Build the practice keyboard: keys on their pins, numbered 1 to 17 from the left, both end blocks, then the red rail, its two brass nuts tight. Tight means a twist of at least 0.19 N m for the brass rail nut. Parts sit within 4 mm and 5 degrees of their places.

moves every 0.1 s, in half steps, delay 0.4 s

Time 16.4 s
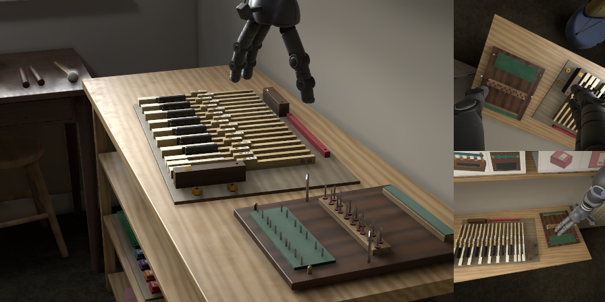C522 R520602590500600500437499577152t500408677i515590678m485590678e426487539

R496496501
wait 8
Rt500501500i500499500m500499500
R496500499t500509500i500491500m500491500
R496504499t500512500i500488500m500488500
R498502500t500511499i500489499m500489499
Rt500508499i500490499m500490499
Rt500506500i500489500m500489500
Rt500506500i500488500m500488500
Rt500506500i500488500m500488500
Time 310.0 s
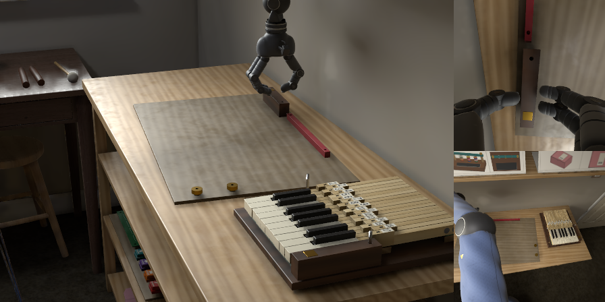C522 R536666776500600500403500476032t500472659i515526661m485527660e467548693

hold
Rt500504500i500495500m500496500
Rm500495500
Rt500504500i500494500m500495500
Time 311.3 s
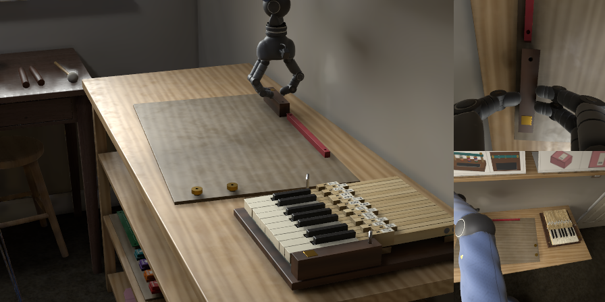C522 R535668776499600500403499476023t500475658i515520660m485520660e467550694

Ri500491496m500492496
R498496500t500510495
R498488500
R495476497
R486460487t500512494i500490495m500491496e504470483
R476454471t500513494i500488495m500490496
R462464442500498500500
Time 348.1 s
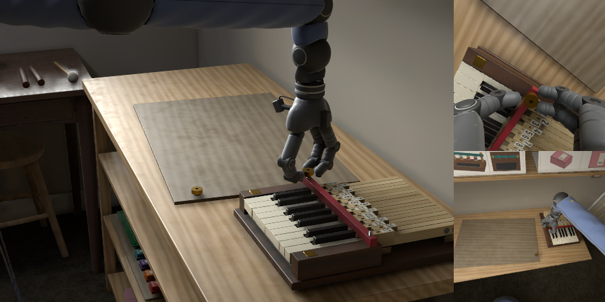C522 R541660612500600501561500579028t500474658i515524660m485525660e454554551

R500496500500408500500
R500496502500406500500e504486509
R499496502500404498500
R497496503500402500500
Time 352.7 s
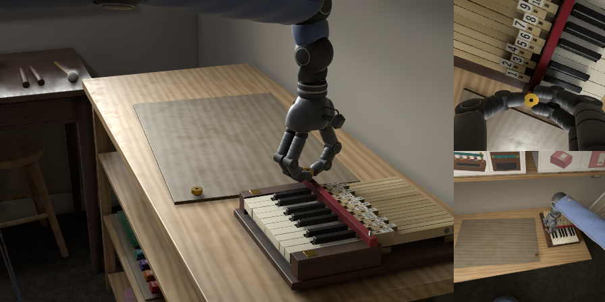C522 R542661613499600501413500450012t500482658i515517659m485515659e455544554

R494496501500596500500
R494498501498596500500
R494498501500594500500
R494498501500592500500e502518500
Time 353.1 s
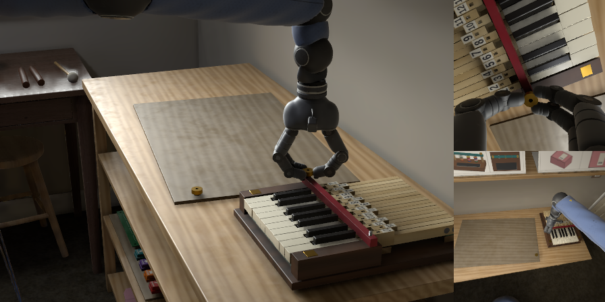C522 R542661613500600501403500523011t500481658i515515659m485514659e455548553

R492498502500592500500
R493496504498592500500
R493496504498592500500e502516501
R495498503500592500500e503510503
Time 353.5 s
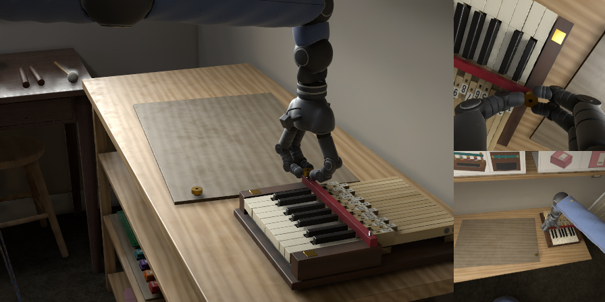C522 R542661612500600501450499587011t500481658i515515659m485514659e455551552

R493496504500592500500
R493496504500592500500
R495498503500592500500
R495496503498592500500e502512501
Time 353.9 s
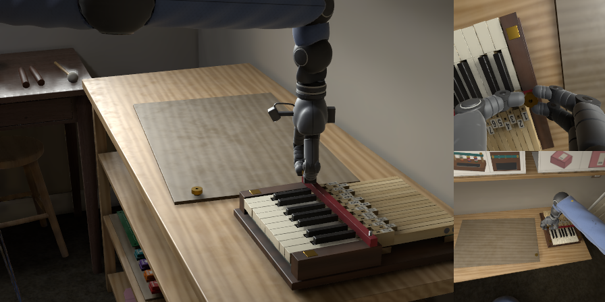C522 R541661612500600501511499599011t500482658i515514659m485515659e455554551

R495498503498594500500
R495498505500592500500
R495496505500592500500e503512503
R495498503498592500500
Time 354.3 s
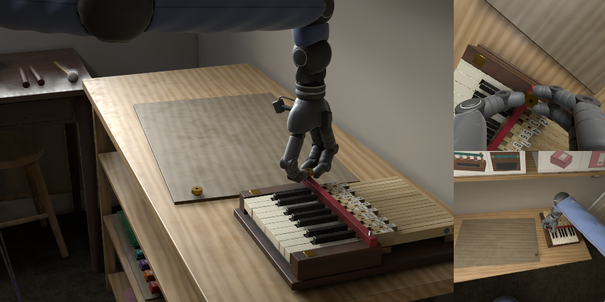C522 R541661612500600501573499569011t500482658i515515659m485515659e454556550

R495498505498592500500i500494498m500494498
R495496505500582500500t500504498i500497499m500497499e503500505
R497498503500568498500t500499500i500499500m500499500
R497498503500544498500t500498500i500501500m500501500
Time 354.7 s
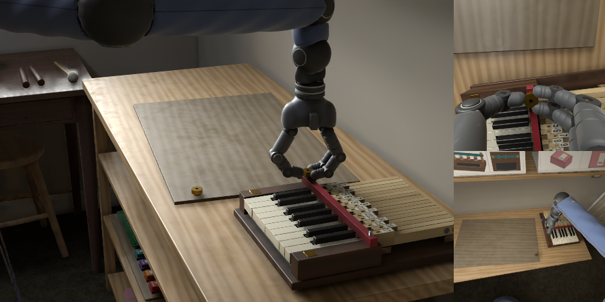C522 R541661613499600501600500504011t500482658i515515659m485515659e454558550

R496498501500516500500t500497500i500503500m500503500
R496498501500482500500t500496500i500504500m500503500
R496498501500454500500t500494500i500506500m500506500
R496496501500432500500i500506500m500507500e504490507
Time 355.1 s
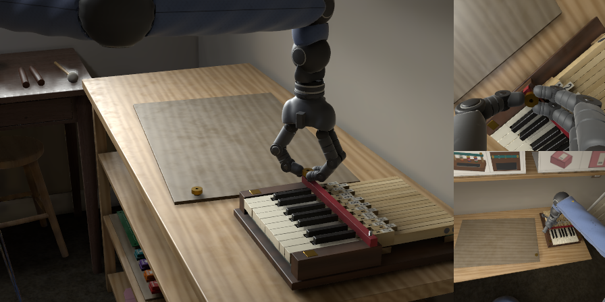C522 R541660613500600501585500447014t500481658i515516660m485517659e454559550

R498496500500416500500i500504500m500506501
R498494500500408500500m500505501
R498496499500408500500m500504501
R498498499500410500500m500500501e503490505
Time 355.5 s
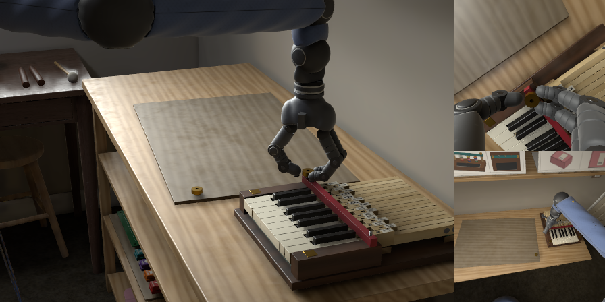C522 R541661613500600501594501467023t500476658i515522660m485521659e454559550

R500496500502408500500m500498500
R499496502500408500500
R498496500500408500500m500498500e503494505
R500496500500406500500
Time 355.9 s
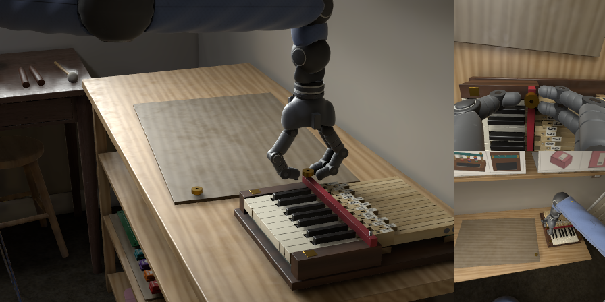C522 R540661613500600500593500536029t500474658i515524660m485527660e454557551

R500496500500408500500e504488507
R499496502500408500500
R501494504502408500500
R507494502501406498500t500502500e504490507
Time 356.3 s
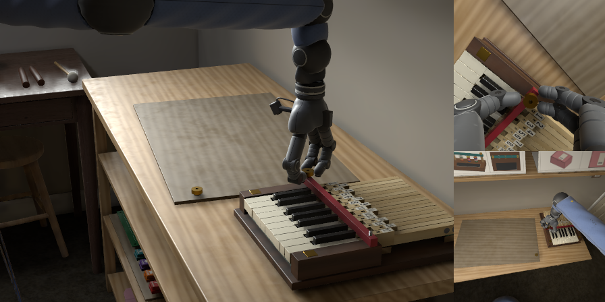C522 R541661613499600501547500588028t500474658i515524660m485524660e454554551

R511496503500406498500
R515494509500404498500t500502500
R516494514502400500500e511484518
R509494512500400500500e511478520
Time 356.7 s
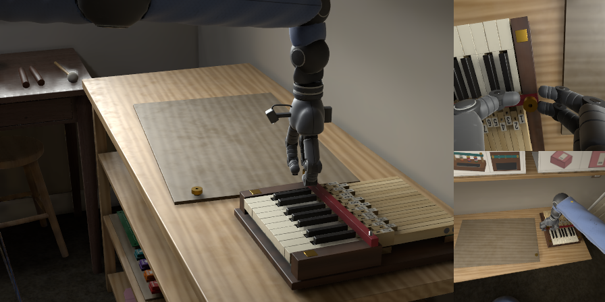C522 R539661612499600501479499598029t500473659i515524660m485525660e454551551

R508490514501398498500t500496502
R507490513500398500500t500494503
R500496506500400500500t500497501
R494496510500400500500e505486511
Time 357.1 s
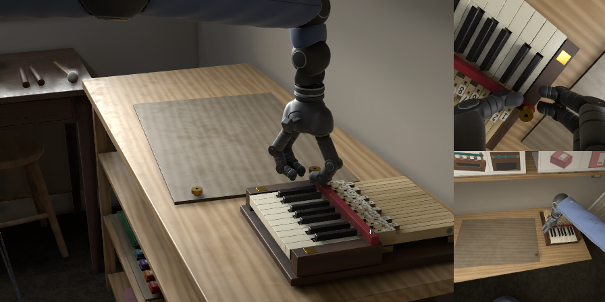C522 R540661611499600501414499552022t500480656i515524660m485524660e454547552

R490498509500402500500t500502500e505482513
R488498509500402500500t500506499e505482513
R487498505498400500500t500509498
R488498501498402499500t500511496
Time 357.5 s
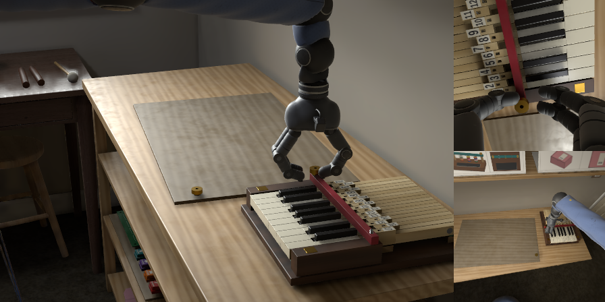C522 R543660612500600501402500479033t500469660i515524660m485524660e455543554

R491498496500402498500t500512496
R490498494500402500500t500512495
R490498494500404500500t500508496i500498500m500497500e503480512
R495498497500404500500t500504497i500499500m500498499
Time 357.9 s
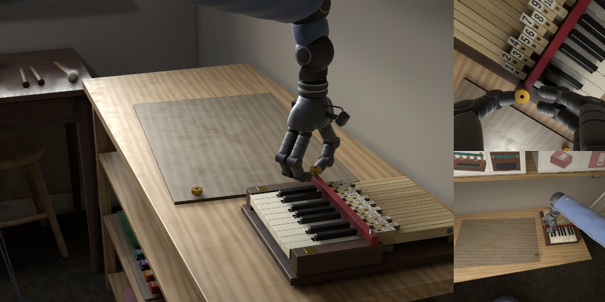C522 R542660615499600501436500423034t500468661i515524660m485524660e456539557

R495496497500404500500t500506497i500496499m500496498
R496496499500414500500t500508496i500493497m500493497e502506501
R496496501500432500500t500499501i500500501m500500501
R496498501500456500500t500498502i500500501m500501501
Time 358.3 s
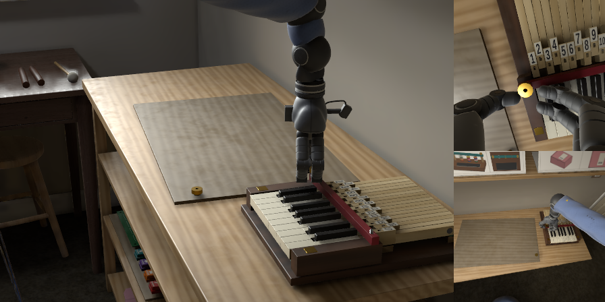C522 R541661614500600501505501400027t500474659i515524660m485523660e455535557

R497496503i500500501m500503502
Rt500500501
Ri500498500
Rt500498500i500499500m500502500
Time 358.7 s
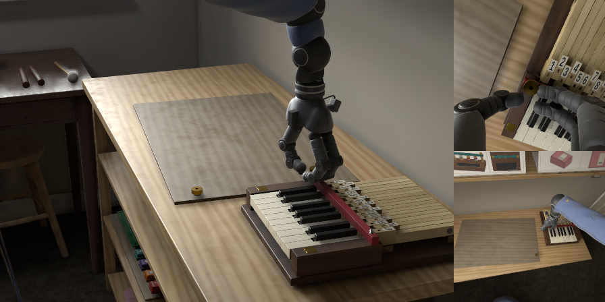C522 R541661613500600501562501422021t500477658i515522660m485520659e455533558

Rt500495500i500504500m500505500
Rm500505500
Ri500504499
hold
Ri500501500
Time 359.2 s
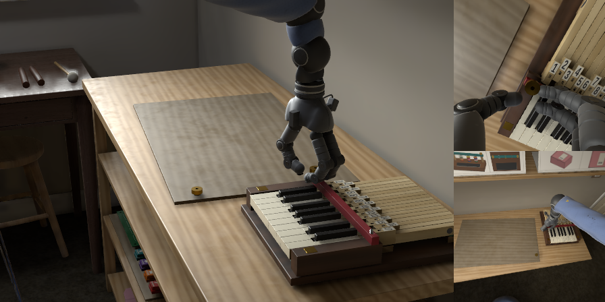C522 R541661613500600501563501423024t500476658i515523660m485522660e455533558

hold
R501496504i500499500
R503496505i500499500
R508496508
R513496511
R512496513
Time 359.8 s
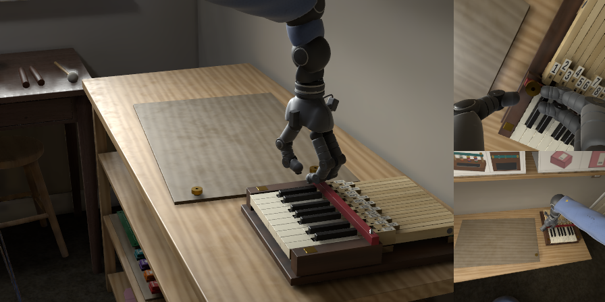C522 R541661613500600501563501422032t500472658i515528660m485526660e455533558

R509496510
R503496505
hold
Rt500501500i500499500m500498500
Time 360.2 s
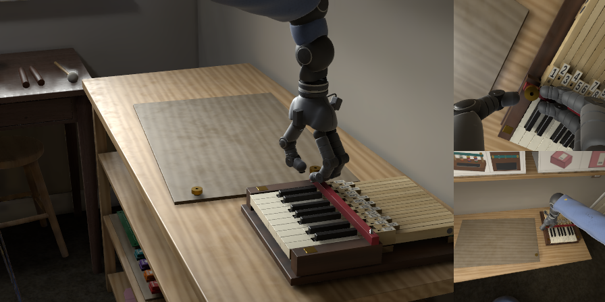C522 R543661615500600501563501422032t500472659i515527660m485526660e457533560

Rt500505500i500495500m500495500
hold
Rt500499500i500500501m500499500
Rt500502499i500498499m500497499
Rt500502500i500498500m500499500
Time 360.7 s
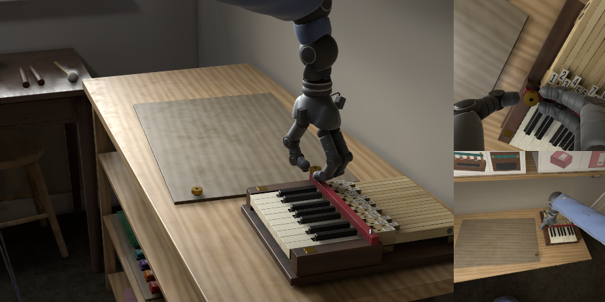C522 R545661616500600501563501422032t500472658i515527660m485526660e458533562

Rt500503499i500496499m500496499
Rt500500501i500500501m500499500
Rt500500501i500500501m500501500
Rm500501500
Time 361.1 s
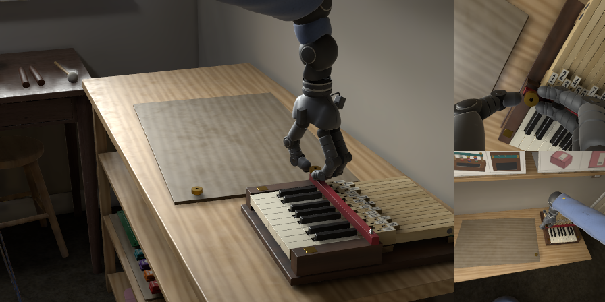C522 R545661616500600501563501422024t500476658i515523660m485522660e458533562

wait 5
Rt500506499i500494499m500495500
R498498500
Rt500505500i500499500
R498496500t500500499i500498499m500499500
R498496500500502500500t500504497i500495498m500497498
R498498500500506500500t500508495i500491496m500494497
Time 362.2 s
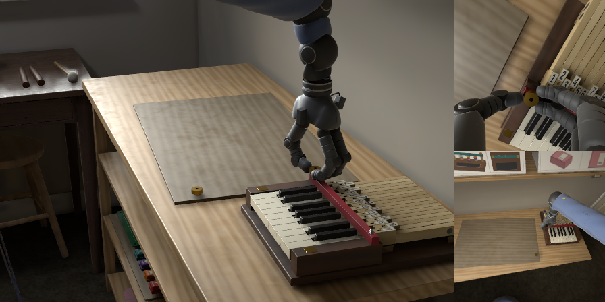C522 R545661616500600501563501422017t500480659i515519660m485519660e458533562

R498496500500528500500t500507496i500493497m500495497
R498496500500552500500t500507496
R498496500500574500500t500508496i500493497m500496498
R498496500500590500500t500510495i500492496m500495498
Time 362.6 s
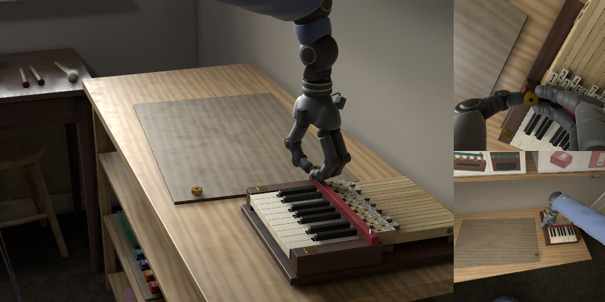C522 R545661616500600501562501422015t500480658i515518660m485517660e458533562

R498496500500596500500
R498496500500596500500
R498496499500598500500e504522499
R496496499500598500500
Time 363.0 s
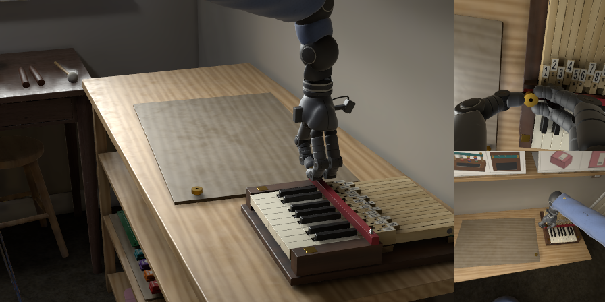C522 R545661616500600501521501402012t500482658i515516660m485515659e458536561

R496496499498598500500
R496496499500598500500
R496496499500598500500
R493496498500598500500e504522501
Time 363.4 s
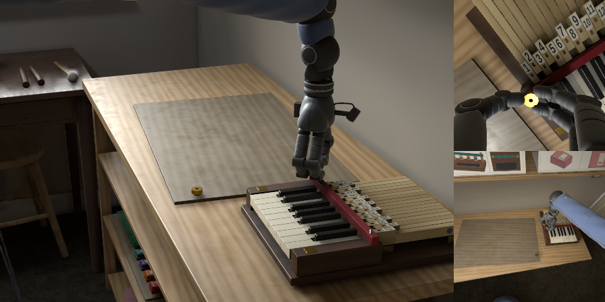C522 R546661616500600501450501413011t500482658i515516659m485515659e458541559

R494496500500596500500
R494496500500598500500
R494496500500598500500e502520500
R492496500498598500500
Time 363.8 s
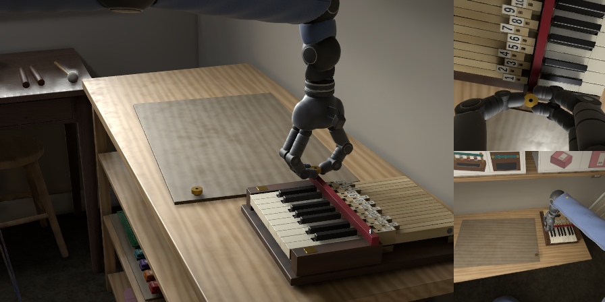C522 R546661616500600501404500471011t500482658i515515659m485515659e458546558

R492496500498598500500
R492496500500598500500e502518500
R492496500500596500500e502514501
R492496502500594500500e502518501
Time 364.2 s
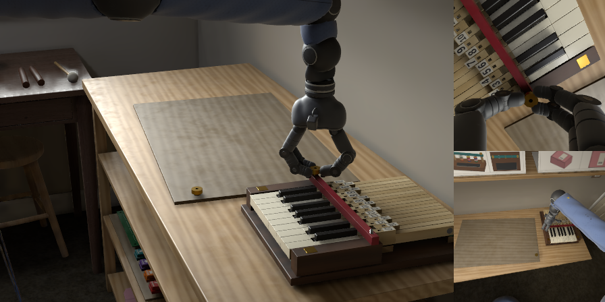C522 R546661615500600501410499543011t500482658i515515659m485515659e458549557

R492496502500594500500e502518501
R492496502498594500500
R492496502498594500500
R493496504500592500500
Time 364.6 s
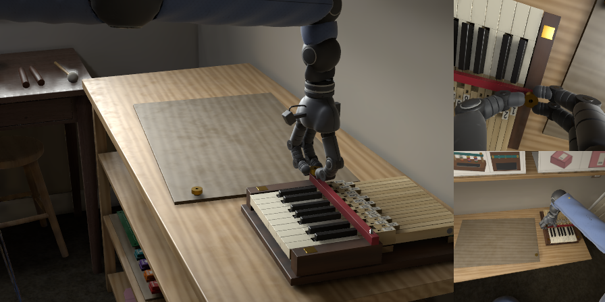C522 R546661615500600501471499596011t500482658i515515659m485515659e457553556

R493496504500592500500
R493496504500592500500e503512503
R495496503498592500500e502510501
R495496503498592500500m500493497
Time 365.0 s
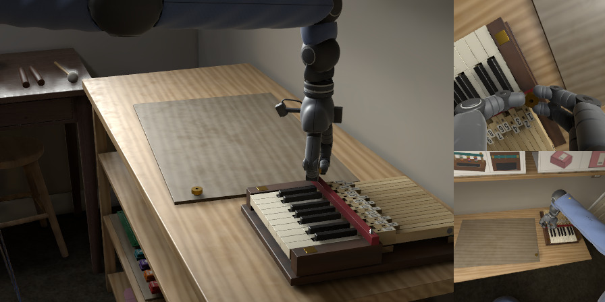C522 R545661615499600501533499594011t500482658i515515659m485516659e457556555

R495496503500594500500
R495496503500594500500
R495496503500592500500
R497496503498590500500
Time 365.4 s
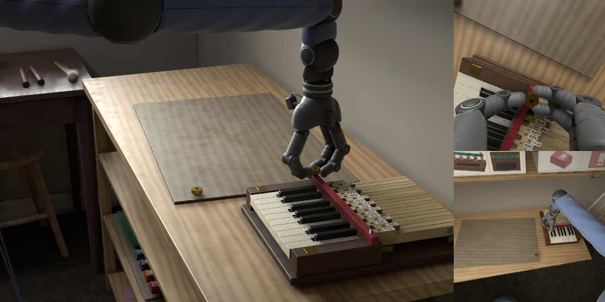C522 R545661615500600501587500550011t500483658i515516659m485516659e457558555

R497496503498580500500e504470507
R496496501500564498500e501456506
R496494501500536498500
hold
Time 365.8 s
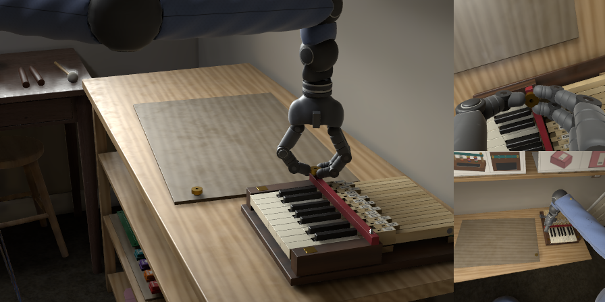C522 R545661616500600501598501481011t500483657i515516659m485516659e457561554

R496496499
hold
hold
Rt500504498i500496499m500496499e503496505
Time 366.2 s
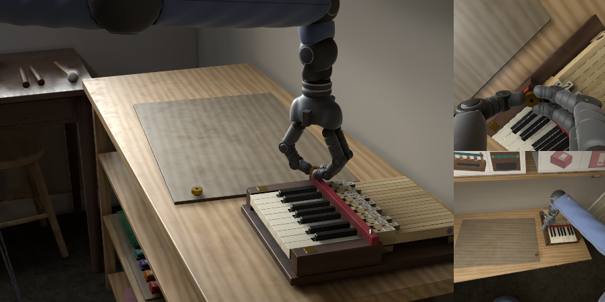C522 R545661616500600500584500445011t500483657i515516659m485516659e457555555

R498496499500498500500t500499500i500499500m500499500e504488507
R498496499500496500500t500498500i500501500m500501500e504492507
R496496499500492500500t500498500i500503500m500503500
R496496499500472500500t500497500i500504500m500504500
R498496499500448500500t500494500i500507500m500507500
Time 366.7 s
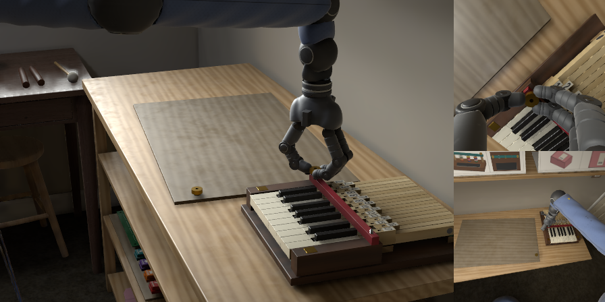C522 R545661616500600500584500446011t500482658i515516660m485516659e457553556

R498496500502426500500t500493500i500507499
R498496500502412500500t500496501i500505500m500505501e504488507
R498496500500406500500t500499500i500501500
R498494500500406500500
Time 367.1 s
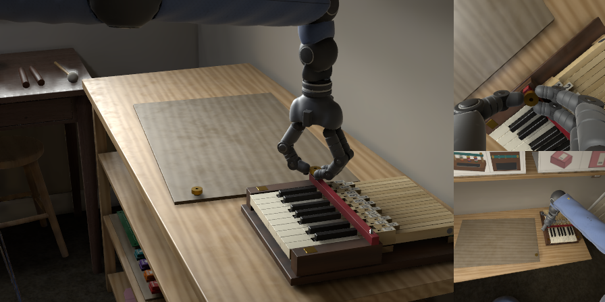C522 R545661615500600500589500454017t500479658i515519660m485518659e457552556

R498496500500404500500e504490509
R498496499500404500500
R498496500500404500500e505486511
R500496500500404500500
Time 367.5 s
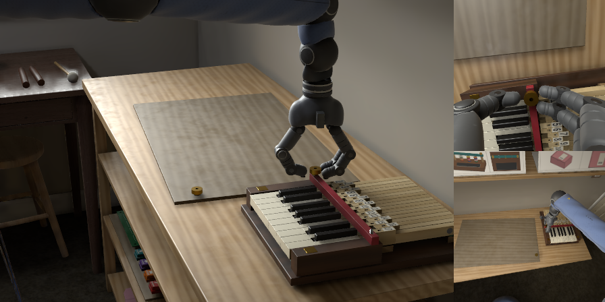C522 R545661615500600501597500525029t500474658i515525660m485525660e457549556

R500494500500404500500e505486511
R500496500500402500500
R499496502500404498500e505484513
R499498502500404500500
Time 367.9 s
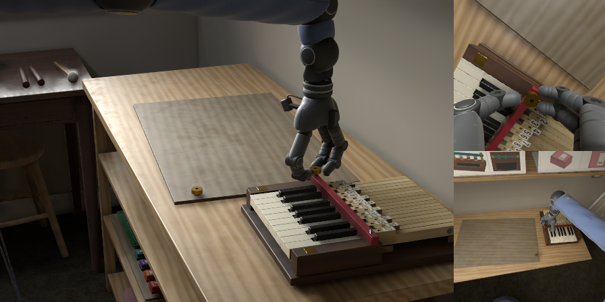C522 R545661615499600501562500579029t500474658i515525660m485525660e457546557

R499494502500402500500t500500501
R499496502500402500500e506484515
R499496502500404500500
R499496502500404500500e503482514
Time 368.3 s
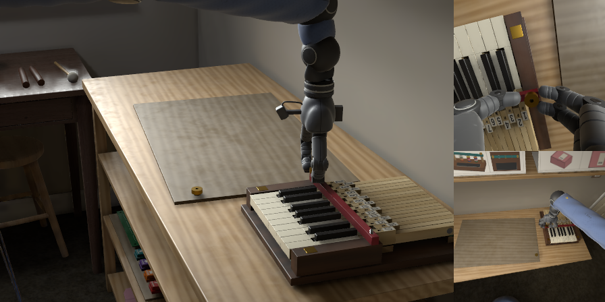C522 R545661615500600501492499600029t500474658i515525660m485525660e458542559

R499496502500406500500
R499494502500404500500e504478517
R499496502500404500500
R497494503502404500500
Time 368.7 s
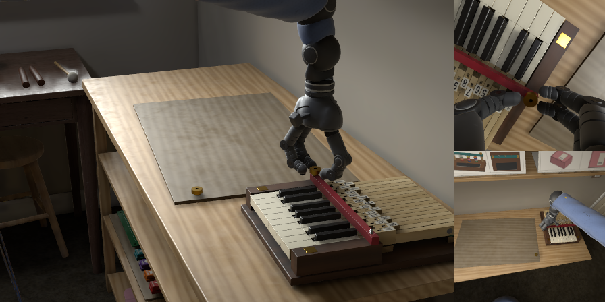C522 R546661615499600500426499567029t500474659i515525660m485525660e458537561

R497496503500402500500e504480517
R499496502500402498500
R497496503500400498500
R494496501500402500500e504476524
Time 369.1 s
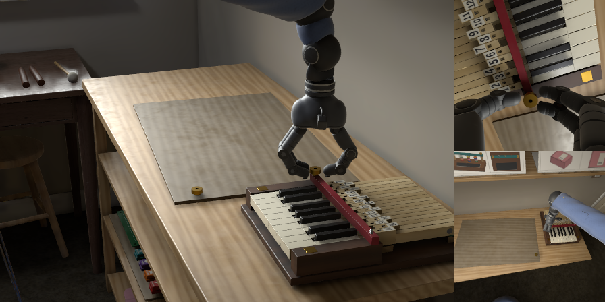C522 R546661615499600501400499500029t500474659i515525660m485525660e459532564

R497494503500406500500
R497494503500408500500e503490514
R496496501500408500500e505506503
R496498501500408500500t500501500m500499500e504510501
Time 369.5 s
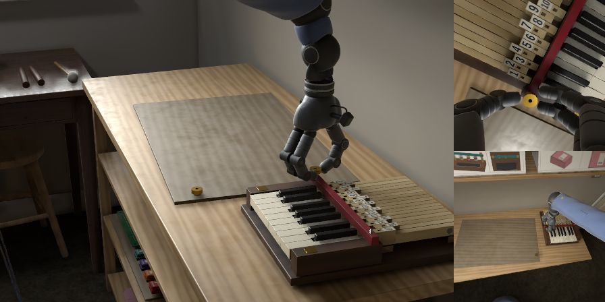C522 R545661616500600501434500425029t500474659i515525660m485525660e459524568

R496498501500408500500t500504498i500497499m500496499e505510503
R496496501500414500500t500501500i500499500m500499500e504514499
R496496501500426500500t500504498i500496499m500496499e503530487
R496496499500446500500t500499500i500500501m500499500e501538481
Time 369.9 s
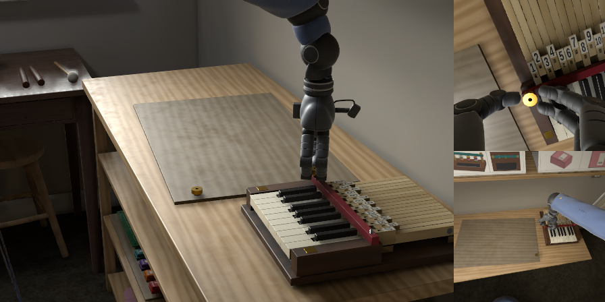C522 R545661616500600501491501400029t500474659i515525660m485525660e459522569

R496496499500472500500t500503499i500497499m500497499
Rt500499501i500500501m500500501
Rt500503499i500497499m500497499
R499496502t500507497i500494498m500494498
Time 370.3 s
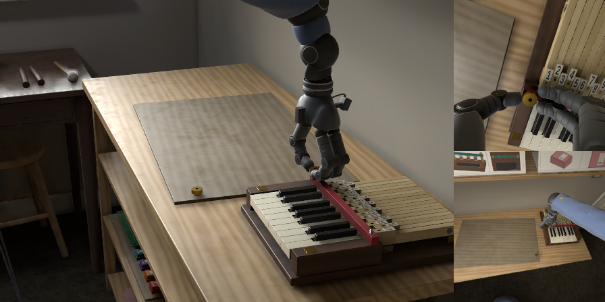C522 R545661616500600501553501415024t500477658i515523659m485522660e458524567

Rt500506498
R497498503t500508497i500494498m500494498e506518500
Ri500495498e505522497
Rt500508497i500494498m500493498
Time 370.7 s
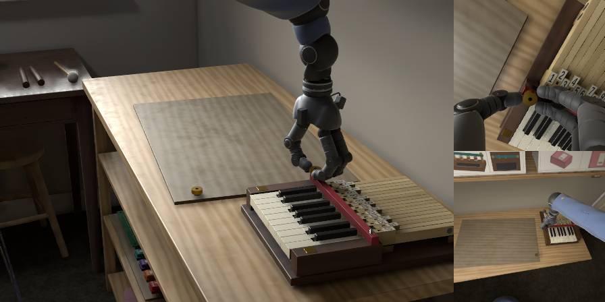C522 R545661616500600501563501423021t500478658i515521660m485521660e458526566

R496496501500502500500t500508497i500493498
Rt500509496m500493498
R498496500500510500500t500506497i500495498m500495498
R498498500500534500500t500505498i500495499
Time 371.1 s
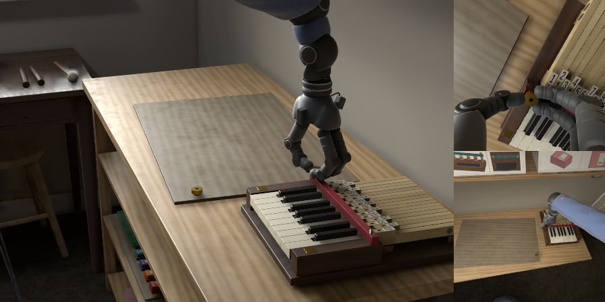C522 R545661616500600501563501422013t500482657i515517658m485516658e458528565

R498498500500560500500
R498498500500580500500t500506497i500495498m500495498
R498498500500594500500t500508496i500494497m500494497
R498498500500598500500t500509495i500493497m500493497
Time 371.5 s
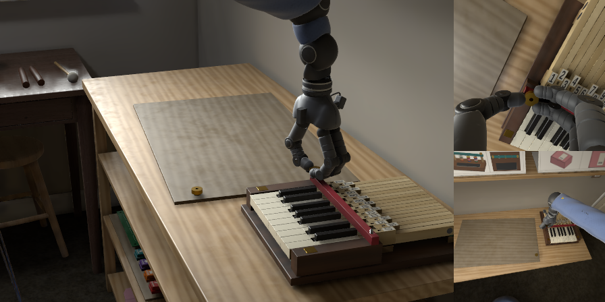C522 R545661616500600501560501420012t500482657i515517659m485516659e458528565

R498498500500598500500e503524497
R496498501500598500500
R496498501500596500500
R496498499500596500500
